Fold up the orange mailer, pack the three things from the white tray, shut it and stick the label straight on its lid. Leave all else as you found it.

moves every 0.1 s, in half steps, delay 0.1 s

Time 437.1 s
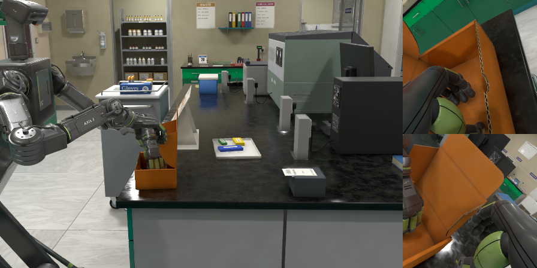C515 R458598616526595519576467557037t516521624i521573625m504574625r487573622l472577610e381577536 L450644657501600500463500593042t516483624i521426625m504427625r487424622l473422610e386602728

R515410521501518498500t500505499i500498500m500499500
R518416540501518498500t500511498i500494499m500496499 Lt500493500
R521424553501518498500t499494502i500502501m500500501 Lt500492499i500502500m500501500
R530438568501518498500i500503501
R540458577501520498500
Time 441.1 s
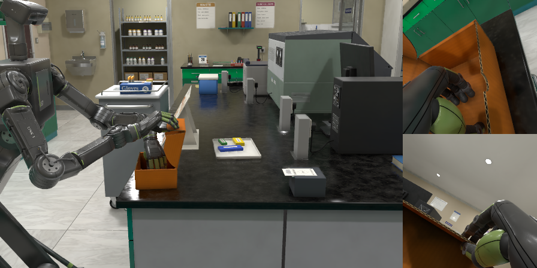C515 R474595644588535532532406513001t516541623i522557627m504557626r487555623l473551609e378611565 L450645657501600500463501593042t516483624i521426625m504427625r487424622l473422610e385603728

R515558500512496478500t501513495i498488495r501495498e495510517
R512554501510496484500e508500510
R496530501503498503500e489508503
R479502501496500524500
R471484501492502531500
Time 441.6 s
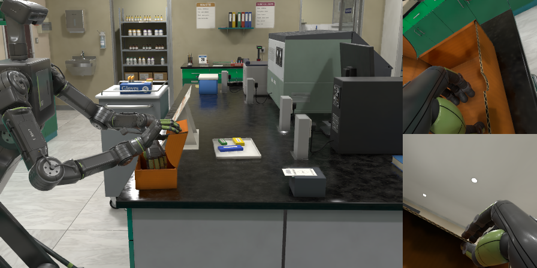C515 R474597644591524533522403509002t515542623i520557626m504559627r486558624l472553610e376614568 L450645658501600500463501593041t516483624i521426625m504427625r487424622l473422610e385603728

R473476501492502531500e481508495
R475474502492504531500r501495498e508488484
R475472502489504532500e535464468
R477474502488504536500t501509497i500492498m500497499r500498499
R485478502489504534500t500502500i500498500m500500499r500501500
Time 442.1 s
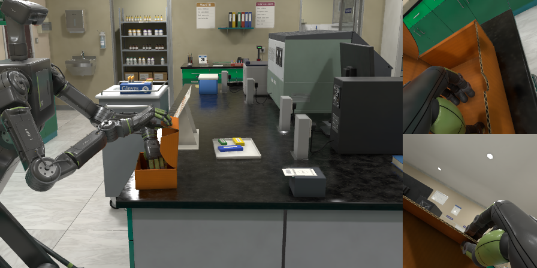C515 R466590643582552526549414516000t515542623i520556626m504556626r487554622l473551609e379609563 L450645657501600500463501593042t516483624i521426625m504427625r487424622l473422610e385603728

R489482503491502527500t500498500i500502500m500503500r500503501l500502500
R491486502t500496500i500504499m500505500r500505501l500505500
R485486500498500508500t500493500i500507499m500508501r500510500l500508500
R468478498496498514500t500480500i500518499m500516500r500520500l500524500
R457474497495496517500t500482501r500516499
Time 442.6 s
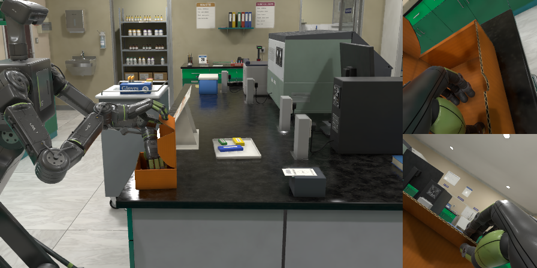C515 R461585643572565523562424520018t515532624i520565625m504565626r487566623l473562610e386602561 L450645657501600500463501593042t516483624i521426625m504427625r487424622l473422610e386603728

R474484497i501510500m500510500r501509499l500514500
R494498500t500495500r500503499l500505500
Rt500498500m500501499
Rr500501500
hold
R501502498498500499500t500503500i500497500m500498500r500497500 Lt500492500
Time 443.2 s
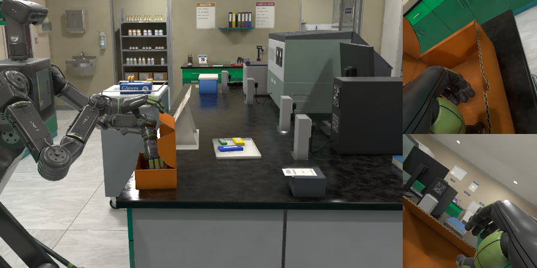C515 R457583643569569523565427521041t515519624i521575625m504575625r487576622l473577610e388601560 L450645657501600500463501593042t516483624i521426625m504427625r487424622l473422610e386603728

R497498481491492502500i500498500m500500501r500496500l500496500 L495524505t500494500i500501500m500499500r500499500
R493492457485480502500t500501500r500499500l500501500 L495514505t499499501i500497501m500495501r500497500l500497500
R489488439481472503500t500503500i500498500m500499500r500498500l500497500 L495498505t499504501i500494501m500492501r500494500l500495500
R484488436478470505500t500500501l500501500 L495476503t499506500i500494500l500495500
R479492441478470505500t500504500i500498500l500497499 L489444501i500495500m500495500
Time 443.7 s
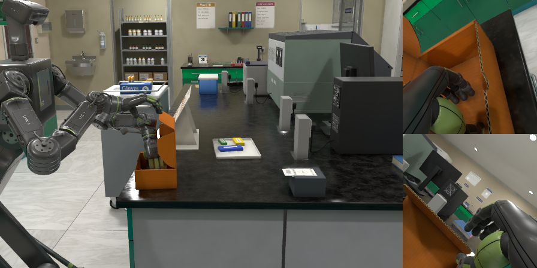C515 R455580632563574524561434543035t515522624i521572625m504573625r487572622l473575610e383586542 L449643658500600500463500593050t515485625i521420626m504420626r487419622l473417610e386602729

R474498443479470503500t500501500m500499500l500501500 L477418502t500502500i500499500m500499500
R470512451479472503500m500498500l500498500 L466418518t500509500i500491500m500491500r500491500l500495500
R467528460479472503500t500499500 L463428540
R468544481478472505500 L465438553500498500500
R473552499478472505500 L467448553499494502500l500497499
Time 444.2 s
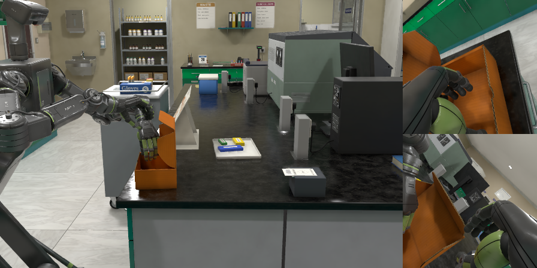C515 R447585620554580524547447571033t515523624i521571625m504571625r487572622l473573609e371566526 L442622665502600500462500592069t515495624i521411625m504411626r487410622l473411609e385598740

R477556515479470503500 L469466546499486502500l500497499
R482558522479470503500 L471484538500474500500
R488560524477472502500 L473496532499468498500
R492560523477472502500e535504517 L475502531498466499500
R495562519476470504500 L479506534498466499500
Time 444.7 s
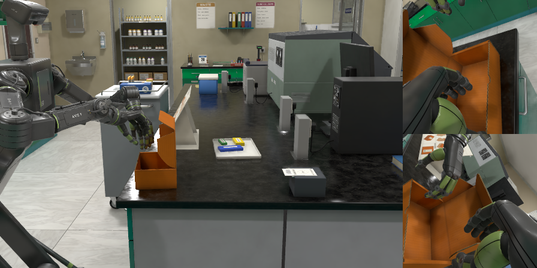C515 R443602625546587520525466590033t515523624i521571625m504571625r487572622l473573609e376566529 L434617675502600499441502581071t515496624i521410625m504410626r487410622l473408608e376598750

R500564515477470502500 L483506535498466499500
R506564510477472502500 L490506537499466498500
R512564503477472502500 L497508536501468498500
R513564499477472502500 L507506537500468500500
R511564497477472502500 L516506533498466499500
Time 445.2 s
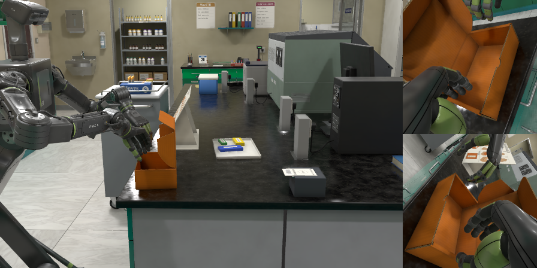C515 R445619627539591512500487599033t515523624i521571625m504571625r487572622l473573609e386570536 L433618685504600499419504558071t515496624i521410625m504410626r487410622l473408608e368600755

R507546498483480502500 L523506529499466498500
R502518501494490500500 L526504526501468498500
L518502517501476498500
R498500499 L507500506
hold
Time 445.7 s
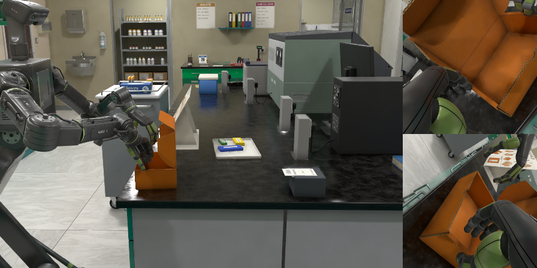C515 R446625626537593509490495599033t515523624i521571625m504571625r487572622l473573609e389571539 L438619691505600499407505537071t515496624i521410625m504410626r487410622l473408608e367602754

hold
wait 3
L496500499
hold
hold
R504520501t500502500i500497500m500498500r500497500l499499500 L490504528
